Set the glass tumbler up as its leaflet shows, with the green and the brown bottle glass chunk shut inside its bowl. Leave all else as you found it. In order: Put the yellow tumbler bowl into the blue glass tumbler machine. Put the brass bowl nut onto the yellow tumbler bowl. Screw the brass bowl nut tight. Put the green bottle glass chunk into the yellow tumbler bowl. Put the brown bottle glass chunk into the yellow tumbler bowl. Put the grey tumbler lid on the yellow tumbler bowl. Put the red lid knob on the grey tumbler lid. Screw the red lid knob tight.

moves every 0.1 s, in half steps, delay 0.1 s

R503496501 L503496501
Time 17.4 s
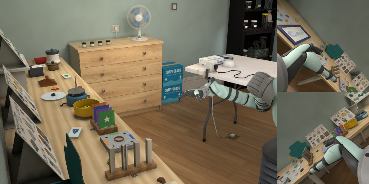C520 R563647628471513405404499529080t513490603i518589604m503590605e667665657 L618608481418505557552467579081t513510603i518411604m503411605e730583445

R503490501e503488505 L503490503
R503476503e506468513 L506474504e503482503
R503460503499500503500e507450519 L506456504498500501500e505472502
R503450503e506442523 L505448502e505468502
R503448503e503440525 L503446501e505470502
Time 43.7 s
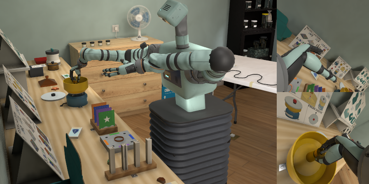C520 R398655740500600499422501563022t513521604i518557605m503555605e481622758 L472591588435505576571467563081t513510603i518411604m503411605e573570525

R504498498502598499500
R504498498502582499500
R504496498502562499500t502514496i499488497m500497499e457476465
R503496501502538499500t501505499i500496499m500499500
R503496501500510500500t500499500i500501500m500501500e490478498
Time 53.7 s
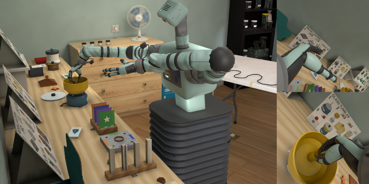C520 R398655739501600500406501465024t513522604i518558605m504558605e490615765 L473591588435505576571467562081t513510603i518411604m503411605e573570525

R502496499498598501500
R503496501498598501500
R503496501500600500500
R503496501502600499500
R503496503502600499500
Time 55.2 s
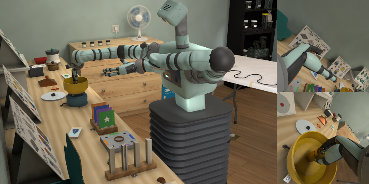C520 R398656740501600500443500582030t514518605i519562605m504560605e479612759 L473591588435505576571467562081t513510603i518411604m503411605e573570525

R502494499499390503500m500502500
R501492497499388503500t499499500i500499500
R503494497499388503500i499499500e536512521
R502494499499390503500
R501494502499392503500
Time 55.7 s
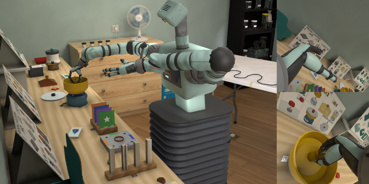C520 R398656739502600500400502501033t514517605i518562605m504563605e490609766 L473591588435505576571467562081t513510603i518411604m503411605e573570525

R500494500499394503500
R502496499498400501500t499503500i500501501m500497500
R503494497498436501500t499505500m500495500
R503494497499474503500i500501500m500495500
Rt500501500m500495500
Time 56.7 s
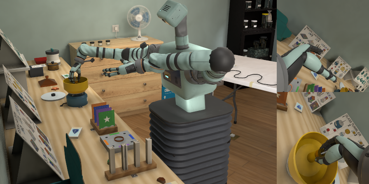C520 R398655739500600499438499421025t513520605i518558605m504559606e483619760 L472591588435505576571467562081t513510603i518411604m503411605e573570525

R502496499502552499500t501514496i499494498m500494498e530492522
R504496498502574499500t501516496i499492498
R502494499500590500500t501517495i499491498m500494498
R502496499500596500500t502519495i499489498m501493498e519448518
R504496498500598500500t502519494
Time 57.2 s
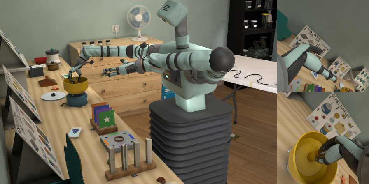C520 R398655739501600500403501474024t513521604i518558605m503558605e490610766 L473591588435505576571467562081t513510603i518411604m503411605e573570525

R503496501498600501500i499489497
R503496501501598502500m500492497
R503496501502598499500
R503496501500600500500
R503496503500600500500
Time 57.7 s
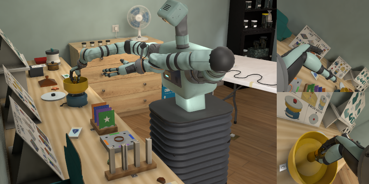C520 R398656739501600499423501563023t514522604i518559605m503558605e480609760 L472591588435505576571467563081t513510603i518411604m503411605e573569525

R503496503500596500500
R504496500502582499500t499519494m501494498
R505496502502562499500t499514496i500492498m501496499
R505494502503536501500t500505499i500497500m500498500
R505494502503510501500t501500500i500501500m499500500
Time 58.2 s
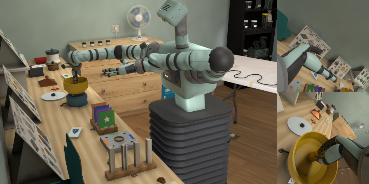C520 R397656739500600499484501599024t514521604i518558605m503557605e469612749 L472591588435505576571467562081t513510603i518411604m503411605e573569525

R505496502500474500500t500499500i499502500m499501500
R505496502500440500500t500499500i499502500m500502500
R504496500498416501500t500498500i500502500m500503500
R502496499498400501500t500498500i500502500m500503500e562484558
R502496499500390500500i500502500
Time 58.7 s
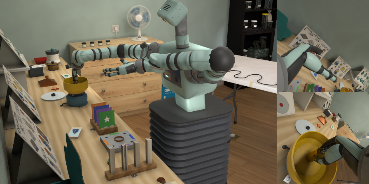C520 R398656740500600499444501583029t515519605i518562605m503560605e479610759 L473591588435505576571467562081t513510603i518411604m503411605e573570525

R501496497500388500500
R501494497498390501500t499499500i501500500e553486535
R502492499497390503500i500499500m501501500
R503494501497390503500
R501494502499392503500t499499500
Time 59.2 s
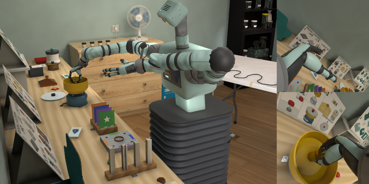C520 R398656739502600500400502492032t514517605i518562605m503562605e490609766 L473591588435505576571467562081t513510603i518411604m503411605e573570525

R500494500499392503500
R502496499499400503500t499503500m500497500
R503496497499436503500t499506500m500495500
R503496497500476500500m500495500
R504494500500494500500t499500500m500495500
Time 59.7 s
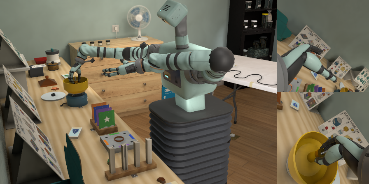C520 R398656739500600500436499424030t513519605i517562605m504560605e483618761 L472591588435505576571467562081t513510603i518411604m503411605e573570525

Rt500504499i500498500m500499500
Rt501511497i500493499m500496498
Rt501515496i500491498m500495497
R504496498500506500500t501509498i500496499m500496498
R503496497500526500500t501510498i500496499m500496499
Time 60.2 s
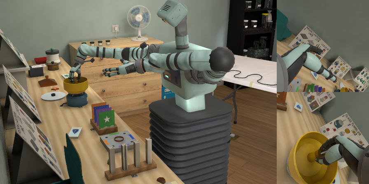C520 R398656739500600499438499422025t513521604i518559605m503559605e483618760 L472591588435505576571467562081t513510603i518411604m503411605e573570525

R502496499502550499500t502512497i500495499m500495499
R502494499502574499500t502513497e537474527
R502496499500590500500t502514496i499493498m501494498
R502496499499596503500t502516496i499491498
R504496498501596502500t502518495i499490498m501493498
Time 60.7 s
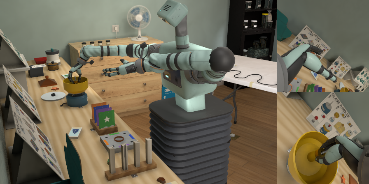C520 R398656739501600500403501475024t513522604i518559605m503558605e490608766 L473591588435505576571467562081t513510603i518411604m503411605e573570525

R504496498500598500500
R502496499498600501500t501517495
R501496502500600500500m500492497
R503496501500598500500
R503496501502598499500
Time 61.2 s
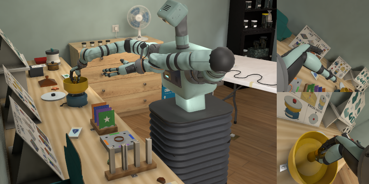C520 R398656739500600499417501556023t513522604i518559605m504558605e483606762 L473591588435505576571467563081t513510603i518411604m503411605e573570525

R503496501502596499500
R503496501502580499500
R503496503502562499500t500513497i499492498m500495499
R505496502501536502500t500505499i500498500m500499500
R505496502501510502500t500500499i500501500m500501500
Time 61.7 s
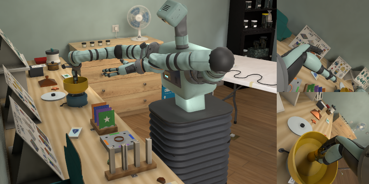C520 R398656739500600499484501599023t514522604i518559605m503557605e469612749 L472591588435505576571467562081t513510603i518411604m503411605e573570525

R505496502500476500500t500499500i500502500m500502500
R505496502500444500500t500499500i500502500m500502500
R503496501500416500500t500498500i500503500m500503500
R502496499500398500500e561484556
R502496499498392501500
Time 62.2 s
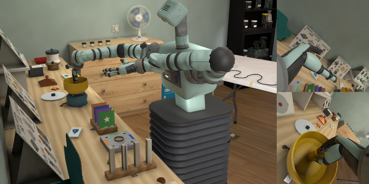C520 R398656740500600500453500588029t514519605i518561605m503560605e475610755 L473591588435505576571467562081t513510603i518411604m503411605e573570525

R502496499498390501500t500499500i500499500
R501494497499390503500t499499500i500499500m500501500
R503492497499390503500e537502523
R502492499499390503500t499499500
R500494500499390503500
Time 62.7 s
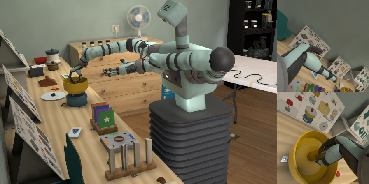C520 R398656739502600500400502494032t513517604i518562605m503562605e490607766 L473591588435505576571467562081t513510603i518411604m503411605e573570525

R500496500499392503500
R502496499497400503500t499503500m500497500
R503494497497436503500t500505500m500495500
R503494497500476500500t500505500
R504494500502494499500t500499500m500495500
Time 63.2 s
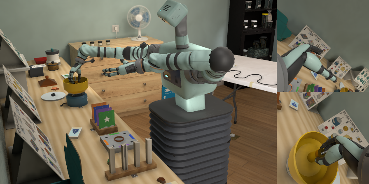C520 R398656739500600499435499424029t513519605i518562605m503559605e483617761 L472591588435505576571467562081t513510603i518411604m503411605e573570525

Rt500503500i500498500m500499500
Rt501510498i500493499m501497499
Rt501515496i499491498m501496498
R502496499500506500500t500508498i500496499m501497498
R502496499500526500500t500509498i500496499m500496498
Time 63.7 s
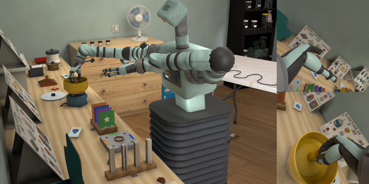C520 R398656739500600500437500423025t513521604i518559605m503559606e483617761 L472591588435505576571467562081t513510603i518411604m503411605e573570525

R502496499500550500500t501511497i500495499m500495498
R502496499500574500500t501512497
R502496499500590500500t502514497i499493499m500495499e529444524
R504496498500594500500t501515496i499492498m500494499
R504496498500596500500t502517495i499490497m500493498
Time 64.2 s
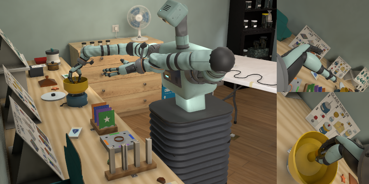C520 R398656739501600500405501467024t513521604i518559605m503558605e490609766 L473591588435505576571467562081t513510603i518411604m503411605e573570525

R502496499500598500500e478484486
R503496501501598502500t502516495
R503496501501598502500
R503496501500598500500
R503496501500598500500
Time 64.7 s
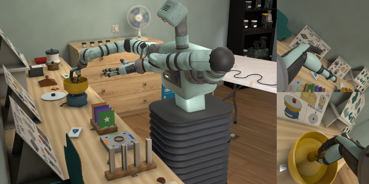C520 R398656739500600499423501564023t514522604i518559605m503558605e480607760 L472591588435505576571467563081t513510603i518411604m503411605e573570525

R503496501502594499500
R503496503502580499500
R503496503502562499500t499512497i499492499m501496499
R505494502502536499500t500505499i500498500m500499500
R505496502501510502500t501500500i500501500m500501500
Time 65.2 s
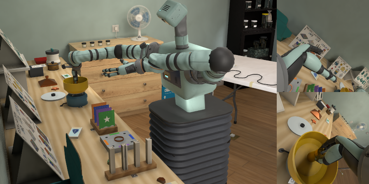C520 R398656739500600499483501599024t514521604i518558605m503557605e469612750 L472591588435505576571467562081t513510603i518411604m503411605e573570525

R505496502501476502500t500499500i500502500m500502500
R505496502500444500500t500499500i500502500m500502500
R503496501500416500500t500499500i500502500m500503500
R502498499500400500500
R502496499498392501500
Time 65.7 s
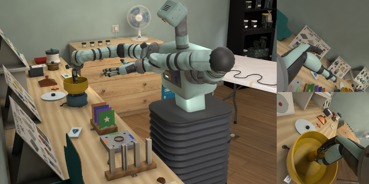C520 R398656740500600500453500588029t515519604i518561605m503559605e475610756 L473591588435505576571467562081t513510603i518411604m503411605e573570525

R502494499498390501500e560464545
R503494497499392503500t499498500i500499500m500501500
R503494497499392503500
R502494499499392503500e521526512
R500492500499392503500
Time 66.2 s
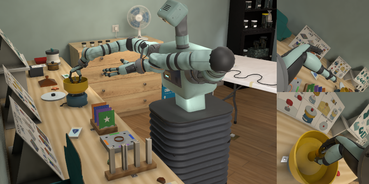C520 R398656739501600500400501505032t514518604i518562605m503562605e489603766 L473591588435505576571467562081t513510603i518411604m503411605e573570525

R500494500498394501500
R502496499498400501500t499503500i499500500m500497500
R503496497497434503500t499505500i499501500m500495500
R503496497499474503500t499505500
Rt499500500m500495500
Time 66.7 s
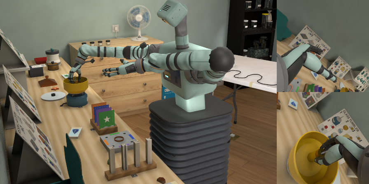C520 R398656739500600499434499425029t514519605i518562605m503559605e484617761 L472591588435505576571467562081t513510603i518411604m503411605e573570525

Rt499502499m501500500
Rt500509498i500495499m501498499
Rt501515496i500491498m501496498
R502494499500506500500t500509499i500495500m500497499
R502494499500536500500t500509498m500496499
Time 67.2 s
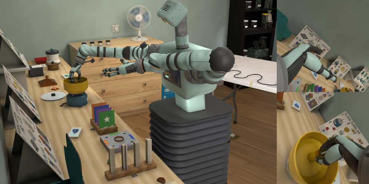C520 R398656739500600500435500424026t513520604i517559604m504558605e484617761 L472591588435505576571467562081t513510603i518411604m503411605e573570525

R502494499502570499500t500511498i500497500
R502496499502592499500t501513497i500495499m500495499
R504496498500604500500t502514496i500493498m500494498e517428514
R504496498498606501500t502516496i499492498
R502496499498606501500t502517495i499490497m500492497
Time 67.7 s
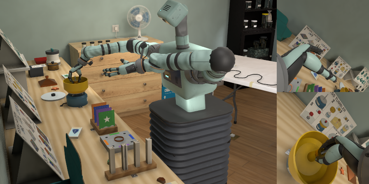C520 R398656739501600501402501482024t513522604i518559605m503558605e490604766 L473591588435505576571467562081t513510603i518411604m503411605e573570525

R503496501500608500500t502516495
R502496504501610502500
R503496503503610501500t500515495
R503496503502606499500t499516495m501494498
R503496501502596499500
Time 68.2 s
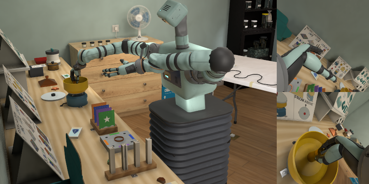C520 R398656739500600499443501582023t516522604i518559605m503557605e476609756 L472591588435505576571467563081t513510603i518411604m503411605e573570525

R505496502502582499500t498512497i499493499m501496499
R505494502503550501500t500504499i500498500m500499500
Rt501500500i500501500m499500500
R505496502500476500500t501499500i500502500m499501500
R505496502500442500500t500499500i500502500m500502500
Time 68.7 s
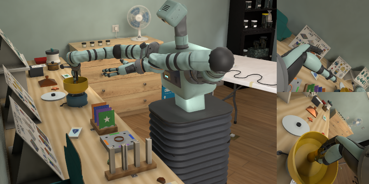C520 R398656739500600500489500599025t516520604i518559605m503558605e468611749 L472591588435505576571467562081t513510603i518411604m503411605e574570525

R505496502500418500500t499499500i500502500m500503500
R503496501498402501500
R502496499498394501500
R501496497498392501500t500499500
R501494497499392503500e548470533
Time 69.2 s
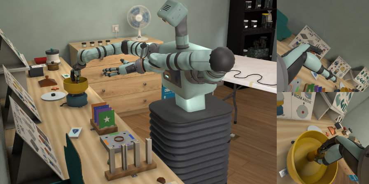C520 R398656740501600500416501555030t516519604i518562605m503561605e485603763 L473591588435505576571467562081t513510603i518411604m503411605e573570525

R503494497499392503500t499499500m500501500
R502494499499392503500t499499500i500499500
R500492500499392503500
R500494500499394503500t499499500
R502496499497402503500t497502500i499498500m501497500
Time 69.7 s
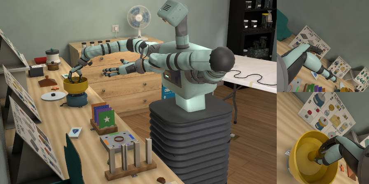C520 R398656739501600501410502457031t515518604i518562605m503562605e488610765 L473591588435505576571467562081t513510603i518411604m503411605e573570525

R503496497496436502500t498504500i499501500m501495500
R503494497500476500500
Rt499501500m500495500
Rt500503500i500499500m500499500
Rt500510498i500493499m500497499
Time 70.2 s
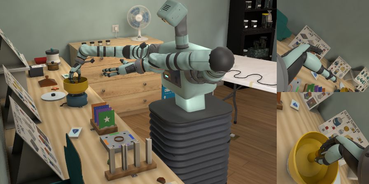C520 R398656739500600500433500426028t513519605i517562605m504558606e484615762 L472591588435505576571467562081t513510603i518411604m503411605e573570525

R503496501t501514497i500491499m500496498
R503496501500506500500t500508498i500496499m500497498
R502496499500534500500t500509498i500496499m500494498
R500496500500568500500t500511497i500495499
R503496501501590502500t500513497i500493499m500493498e529438524
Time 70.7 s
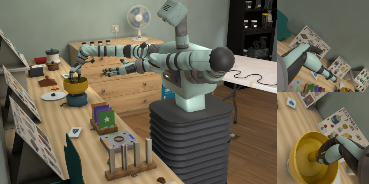C520 R398656739501600500425500434024t513521604i518558605m503558605e486613763 L472591588435505576571467562081t513510603i518411604m503411605e573570525

R503496501501602502500t500515496i499493499
R504498498500606500500t500516496i499491498m501492498
R503498501500606500500t500518494i499490497m501491497
R502496504501608502500t501517495
R503496503501610502500
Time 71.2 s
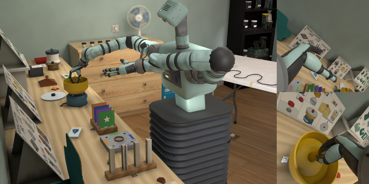C520 R398656739501600499403501523023t513523604i518558605m503559606e487599765 L472591588435505576571467563081t513510603i518411604m503411605e573570525

R503496503500608500500
R503496503500606500500
R505496502502596499500
R505496502504580498500t498513496i499492498m500494498
R505496502502550499500t499505499i500497500m500498500
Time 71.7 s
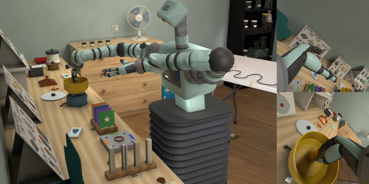C520 R397656739500600499468501595023t516522605i518558605m504557605e472610753 L472591588435505576571467562081t513510603i518411604m503411605e573570525

R507496501503514501500t499500500i500501500m500501500
R507494501501476502500t500499500i500502500m500502500
R505496502500444500500t500499500i500502500m500502500
R505498502500418500500t499498500i500502500m500503500
R503498501500400500500t499498500i500502500m500503500
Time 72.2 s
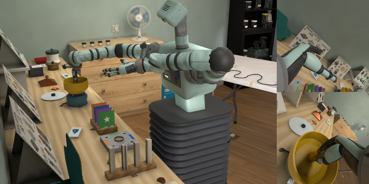C520 R398656739500600500469500595028t516519605i518560605m504559605e472610753 L473591588435505576571467562081t513510603i518411604m503411605e574570525

R502496499498392501500i500502500
R502494499498390501500e557460542
R504494498498390501500t500499500
R504494498498392501500t499499500i500499500
R501492497499392503500t498499500
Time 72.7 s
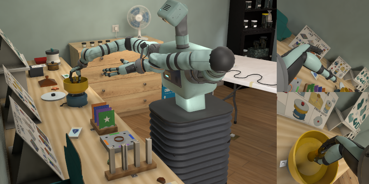C520 R398657739502600500401502516033t515518605i518563605m503562606e489600766 L473591588435505576571467562081t513510603i518411604m503411605e573570525

R500492500499392503500
R499494503499392503500
R500496500497400503500t499504500i500498501m500497500
R503496497497436503500t499506500i500496501m500494500
R504494498499474503500i500495500
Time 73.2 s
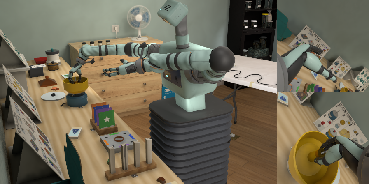C520 R398656739500600499430500428030t513518605i518561606m504561606e484614762 L472591588435505576571467562081t513510603i518411604m503411605e573570525

R504494500t499501500i500493500m500494500
Rm500499499
Rt500509498i499494499m500497499
Rt501517496i499491497m500495498
R503496501500506500500t502522493i499488495m500492497
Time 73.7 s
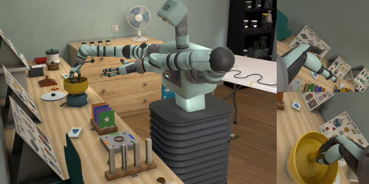C520 R398656739500600499435499424024t513520605i518557606m503558606e484614762 L473591588435505576571467562081t513510603i518411604m503411605e573570525

R503496501502536499500t501515496i499491497m500494498
R501494502502572499500t501515496
R501494502500592500500t500516495i499489497m501493498e526436523
R503496501498598501500t500519494i499487496m501492497
R504496500500600500500
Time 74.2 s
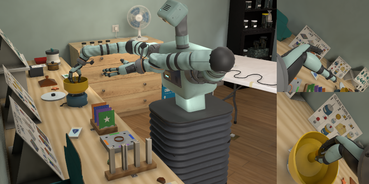C520 R398656739501600500404501471023t514522605i518557606m503558605e490601766 L473591588435505576571467562081t513510603i518411604m503411605e573570525

R503496501500602500500
R503496503501606502500
R504494505501608502500
R504494505501610502500
R506494504503608501500
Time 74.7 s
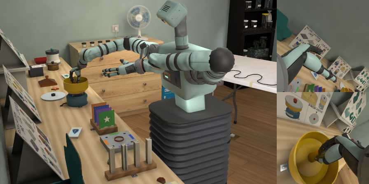C520 R398656739501600499418501557023t515523605i518557605m504558605e483602762 L472591588435505576571467562081t513510603i518411604m503411605e573570525

R505494502504600498500
R505494502502588499500t498516495i499488497m500493498
R507494501503558501500t499507498i500495499m500498499
R507494501502522499500t500501500i500501500m500501500
R507494501500484500500t500499500i500502500m500502500
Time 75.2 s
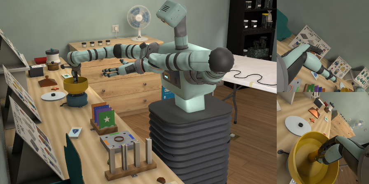C520 R397656739500600500488500599024t516521605i519557606m504557605e468610749 L472591588435505576571467562081t513510603i518411604m503411605e574570525

R507494501500450500500t500499500i499502500m500503500
R504496500500424500500t499499500i500502500m500503500
R502498499500404500500t499498500i500504500m500504500
R502496499500396500500m500502500
R502496499498394501500
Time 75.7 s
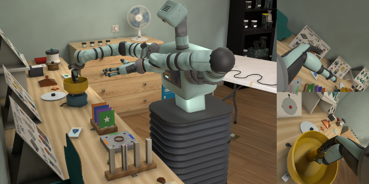C520 R398656740501600500432501573031t516518605i519562606m504562605e481605761 L473591588435505576571467562081t513510603i518411604m503411605e573570525

R503496497498394501500t499498500i499500500e549460530
R503494497498394501500t498499500
R502494499496394502500
R500494500497396503500t498500500
R501494502499396503500i500499500
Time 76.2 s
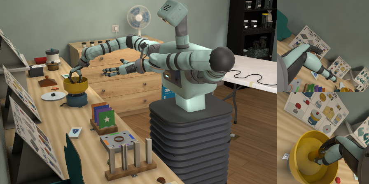C520 R398656739502600500400502492034t515516605i518563606m504562605e489599766 L473591588435505576571467562081t513510603i518411604m503411605e573570525

R503496501499398503500t498503500i500497500m500498500
R501496497497430503500t499506500i500494500m500495500
R500496496498470501500t499506500i500498500m499500500
Rt500506500m500502500
Rt500506499i500496499m500499500
